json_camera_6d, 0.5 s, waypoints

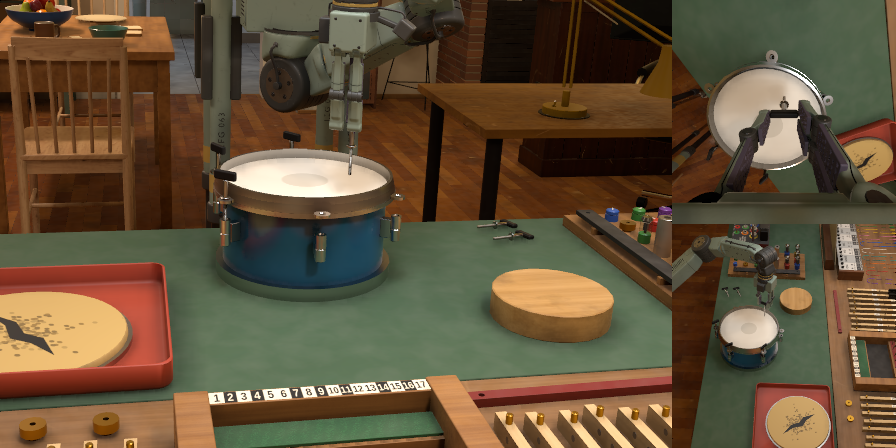R 19 -157 1336, -5 94 34, -23 32 -92, 35. Base. Camera 554, 4 -94 -33
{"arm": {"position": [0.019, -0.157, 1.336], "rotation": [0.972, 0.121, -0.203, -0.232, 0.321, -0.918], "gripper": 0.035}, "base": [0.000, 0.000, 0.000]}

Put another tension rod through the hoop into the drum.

{"arm": {"position": [-0.027, -0.142, 1.291], "rotation": [0.884, 0.193, -0.427, -0.466, 0.275, -0.841], "gripper": 0.032}, "base": [0.000, 0.000, 0.000]}
